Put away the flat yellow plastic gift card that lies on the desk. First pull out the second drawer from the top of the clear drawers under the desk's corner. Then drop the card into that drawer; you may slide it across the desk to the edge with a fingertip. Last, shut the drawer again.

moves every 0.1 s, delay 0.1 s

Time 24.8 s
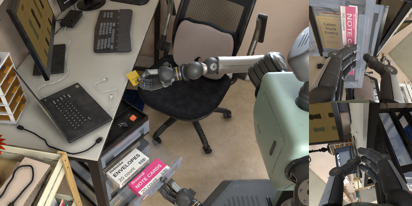C546 R483738509404525493525597503000t500493644i523503646m500507647r477500645e628722529 L506801424426496567503400497007t500516643i523491647m500491646r477492646e555756321

R509502450501489493500e490489511
R507505450501490493500e483492511
R505508458501493494500e478479518
R503508468501496496500e469452528
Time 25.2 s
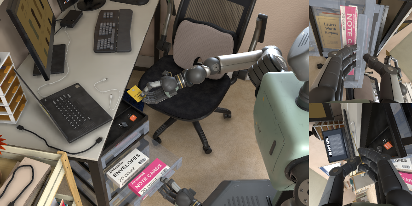C546 R486740487409534479533594509000t500493644i523503646m500507647r477500645e621716535 L506801424426496567503400497007t500516643i523491647m500491646r477492646e555756321

R502508476500497497500e467448526
R502509479500498497500e465460517
R501508481501499498500e466470512
R501510474501499497500
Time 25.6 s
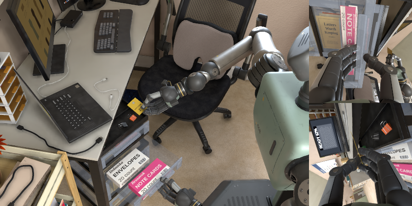C546 R487744477411539476537592510000t500493644i523503646m500507647r477500645e610700542 L506801424426496567503400497007t500516643i523491647m500491646r477492646e555756321

R502516464502498495500
R502521455502498494500i500499500m500492497e416473496
R502523452502499494500e416490487
R501523453502499494500e428506480
